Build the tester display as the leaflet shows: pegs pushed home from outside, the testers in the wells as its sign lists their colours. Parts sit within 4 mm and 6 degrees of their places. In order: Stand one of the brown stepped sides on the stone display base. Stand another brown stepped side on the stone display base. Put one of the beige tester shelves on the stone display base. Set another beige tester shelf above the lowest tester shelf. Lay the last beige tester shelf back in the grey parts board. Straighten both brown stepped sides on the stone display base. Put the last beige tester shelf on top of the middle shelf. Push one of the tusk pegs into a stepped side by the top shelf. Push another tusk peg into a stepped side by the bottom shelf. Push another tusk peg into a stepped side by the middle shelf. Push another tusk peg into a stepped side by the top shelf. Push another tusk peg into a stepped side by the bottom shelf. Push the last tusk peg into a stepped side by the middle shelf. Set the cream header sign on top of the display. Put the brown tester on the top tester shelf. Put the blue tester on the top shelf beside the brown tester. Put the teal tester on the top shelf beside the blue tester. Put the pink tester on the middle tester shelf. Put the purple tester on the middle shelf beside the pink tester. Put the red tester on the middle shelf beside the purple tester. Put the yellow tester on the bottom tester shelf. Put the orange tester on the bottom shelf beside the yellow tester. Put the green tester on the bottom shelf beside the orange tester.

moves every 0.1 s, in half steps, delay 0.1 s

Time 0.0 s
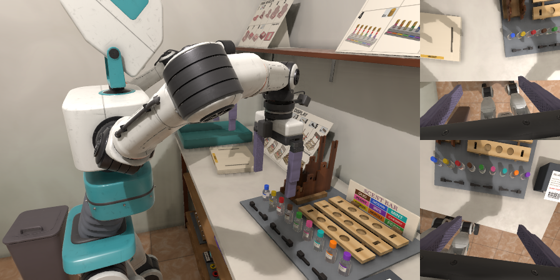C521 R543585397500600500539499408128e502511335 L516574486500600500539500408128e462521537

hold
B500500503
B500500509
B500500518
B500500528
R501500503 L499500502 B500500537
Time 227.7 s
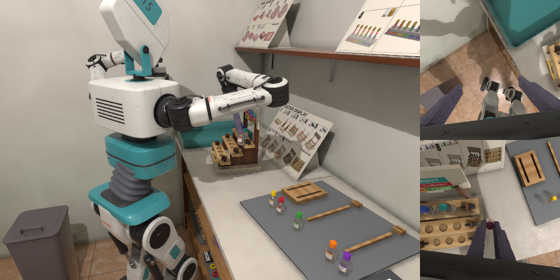C521 R537596528526597496491499400016e557539463 L430574592500600500599500485128e358528596

R483496611504484502500e474490586
R484496610504484500500
R484496610503484499500
R483498611503484499500
R484502610502484501500
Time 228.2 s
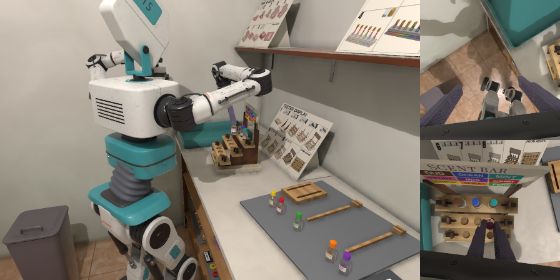C521 R532594555526597500504499400016e548535488 L430574592500600500599500485128e358528596

R486514602502484501500
R490548568
R496578532504494500500
R501572510
R502548501
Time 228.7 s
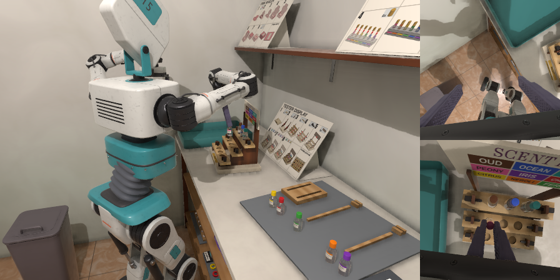C521 R529606577526597503515500401016e538540505 L429574592500600500599500485128e358528596

R500522500500500500500
hold
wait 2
R500502500
R500506500
R501510498
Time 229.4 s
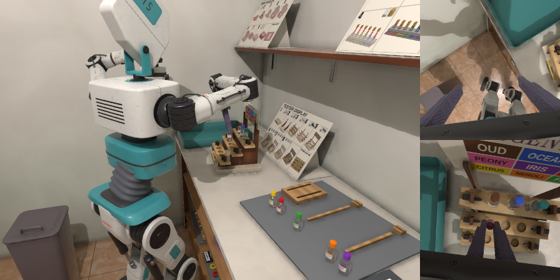C521 R529610577526597504515500401016e539543505 L430574592500600500599500485128e357528596

R501512498
R502512501
R502512501
R500510500
R500510500
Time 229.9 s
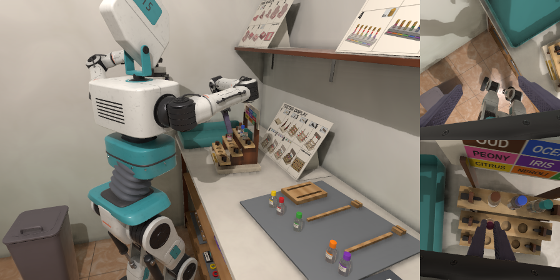C521 R529613577526597504515500401016e539545505 L429574592500600500599500485128e357528596

R500514500
R500500500
hold
hold
hold
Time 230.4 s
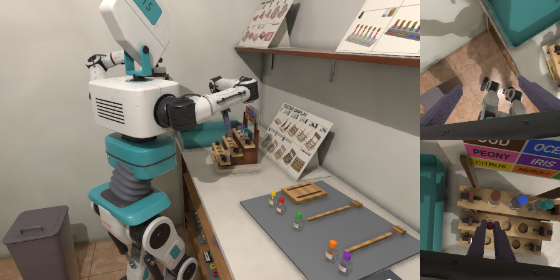C521 R529613577526597504515500401016e539545505 L430574592500600500599500485128e357528596

hold
hold
R500500500500500500514
hold
hold
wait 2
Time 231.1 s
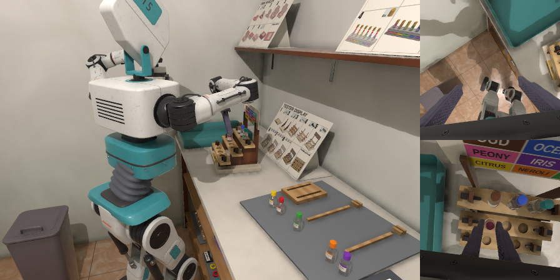C521 R529613577526597504515500401027e539545505 L429574592500600500599500485128e357528596

hold
R500498500
R501480498
R499460493
R493458462500506500500
R488466425500512500500
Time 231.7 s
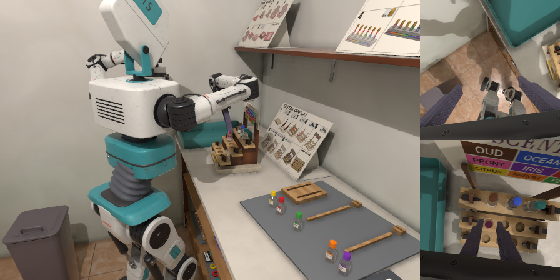C521 R529608575526597504514500401030e539543504 L429574592500600500599500485128e358528596

R489474403500514500500
R488480396499516502500
R493490391497518501500
R503494390497518501509
R514500391497516501500
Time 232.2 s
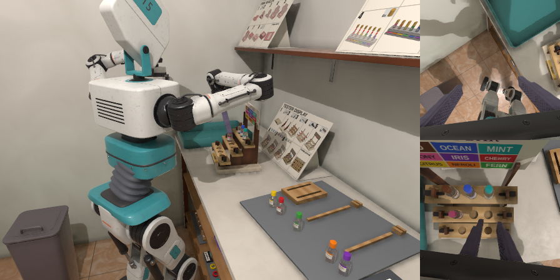C521 R526602548526596501500501400030e549539487 L429574592500600500599500485128e357528596

R524506393497516501500
R534510396497518501500
R539514398497518501500
R542516398497516501500e512514395
R544516399497516501500e504514388
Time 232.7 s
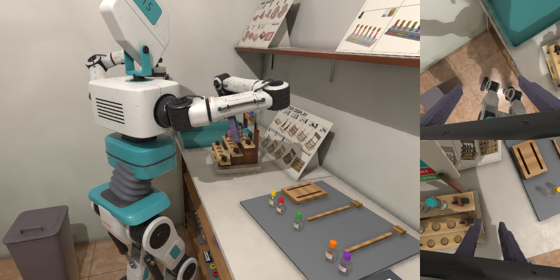C521 R535605520526597497484501401039e557542462 L430574592500600500599500485128e357528596

R543514400500516500500
R543514400498516499500
R543514400497516501500
R540516401497516501500
R542514402498516499500
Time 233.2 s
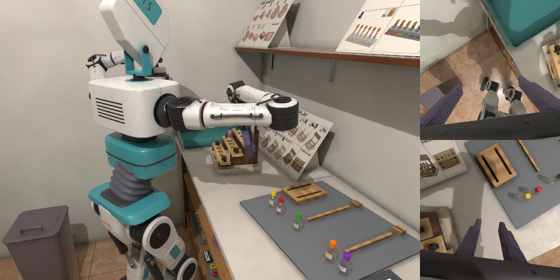C521 R547609492524597493470501405039e555548429 L430574592500600500599500485128e357528596

R543514400498516499500
R543514400498516499500
R543514400498516499500
R542514402498516499500e424532422
R542514402498516499500
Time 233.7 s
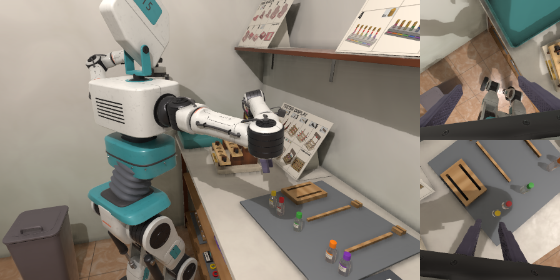C521 R557612468523597490457500410039e538555400 L430574592500600500599500485128e357528596

R542514402498516499500
R543514400498518499500
R543514400498518499500e438514464
R542514402498516499500e445516472
R542514402499516497500
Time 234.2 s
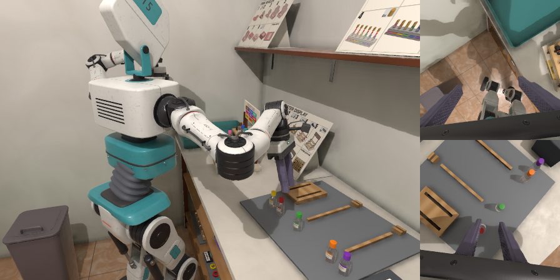C521 R569616440521597486443500418039e518561386 L429574592500600500599500485128e357528596

R542514402499516497500
R542514402498516499500e468504487
R542514402500516500500e479506493
R544514403500516500500e485502494
R542514402498516499500e490502497
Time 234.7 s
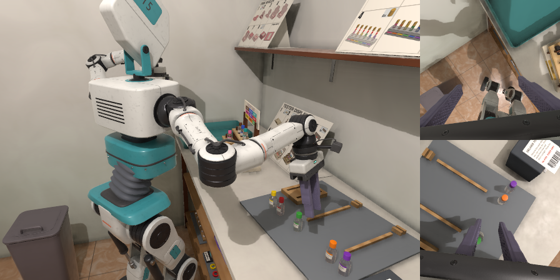C521 R581621410518597483430500428039e507563381 L430574592500600500599500485128e357528596

R542514402498516499500
R543514405499514497500
R537510420499512497500e510502503
R527506442498510499500e513506505
R517504468498506499500
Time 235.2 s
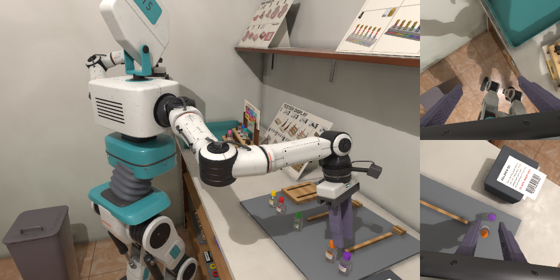C521 R591625387516597481422500437039e508563381 L429574592500600500599500486128e357528596

hold
hold
hold
R499518502498500499494
R499536502
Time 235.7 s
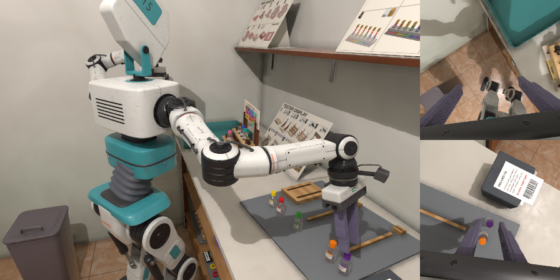C521 R593625383515597480420500439039e509563382 L429574592500600500599500485128e357528596

R502538501
R502532501
R499520502
R500508500501500498466
hold
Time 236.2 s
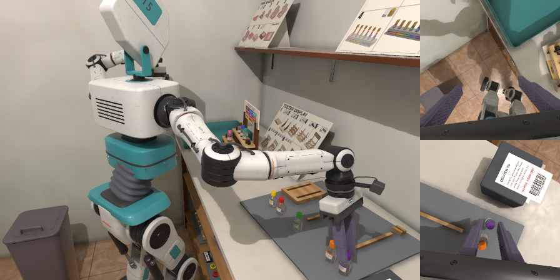C521 R593634383516597479420500439023e509564382 L430574592500600500599500485128e358528596

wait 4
R500498500
R500482500e502504501
R494462499e496500498
R465444493500498500500e470494488
R435432490e440494481
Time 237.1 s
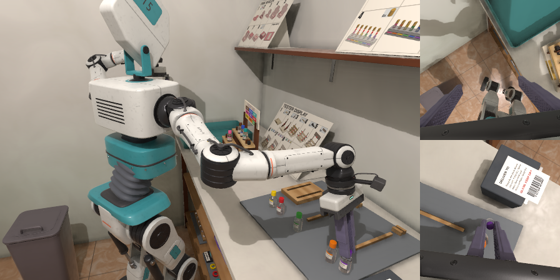C521 R593631383516597479421500439016e508564381 L430574592500600500599500485128e358528596

R423434515500496500500e441494484
R429446550501494503500e454494489
R447462585501494503500e484496496
R462474607501496503500e513480500
R470482618499496502500e530464503
